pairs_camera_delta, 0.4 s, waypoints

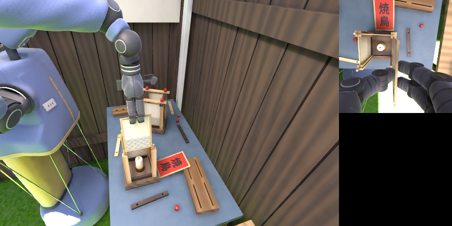R -128 16 643, -3 83 56, 28 54 -79, 0, tips 0 -11 177, 15 10 179, -15 11 178. Base. Camera 1626, 5 -80 -60

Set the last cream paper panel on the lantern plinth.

position x=+0 y=+8 z=+6 rotation rx=+0.1 ry=+0.0 rz=+0.0 thumb thumb_x=+0 thumb_y=+13 thumb_z=-6 index index_x=+0 index_y=-11 index_z=-5 middle middle_x=+0 middle_y=-10 middle_z=-4 | base forward=+0 left=+0 turn_left=+0.0
